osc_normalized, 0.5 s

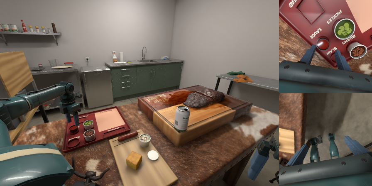R 389 -107 230, 0 0 -100, 0 -100 0, 110. L 301 691 81, -5 -2 -100, 19 -98 1, 58. Base. Camera 103 56 494, 73 56 -39, 61 -80 0

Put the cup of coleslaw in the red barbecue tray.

[0.000, 0.000, 0.000, 0.000, 0.000, 0.000, -1.00, 0.273, -0.614, 0.071, 0.015, -0.012, 0.198, -0.10, 0.000, 0.000, 0.000]
